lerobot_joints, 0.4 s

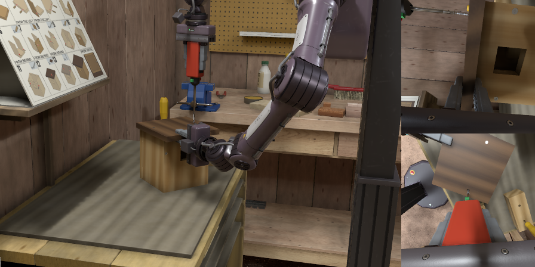R joints 120 13 -115 103 -67 24 -75, 441 -16 369, 0 0 -100, 96 -28 0, 42. L joints 3 53 -64 95 33 28 -47, 442 130 185, 74 -68 0, 0 -1 -100, 15. Torso joints 924. Base. Camera 19 1569 595, 24 -94 -26, -97 -25 2
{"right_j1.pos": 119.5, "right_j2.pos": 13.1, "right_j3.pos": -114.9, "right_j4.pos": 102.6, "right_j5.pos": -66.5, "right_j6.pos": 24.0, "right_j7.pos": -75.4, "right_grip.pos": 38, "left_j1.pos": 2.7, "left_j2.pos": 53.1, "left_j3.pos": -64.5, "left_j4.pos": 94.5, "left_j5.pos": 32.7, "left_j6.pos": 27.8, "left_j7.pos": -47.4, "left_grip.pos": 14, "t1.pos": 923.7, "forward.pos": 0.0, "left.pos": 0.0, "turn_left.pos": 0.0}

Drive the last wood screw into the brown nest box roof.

{"right_j1.pos": 118.9, "right_j2.pos": 13.0, "right_j3.pos": -115.2, "right_j4.pos": 102.5, "right_j5.pos": -66.2, "right_j6.pos": 23.4, "right_j7.pos": -75.3, "right_grip.pos": 29, "left_j1.pos": 2.6, "left_j2.pos": 52.7, "left_j3.pos": -64.4, "left_j4.pos": 94.1, "left_j5.pos": 33.0, "left_j6.pos": 28.4, "left_j7.pos": -47.1, "left_grip.pos": 0, "t1.pos": 923.7, "forward.pos": -0.1, "left.pos": 0.0, "turn_left.pos": 0.0}
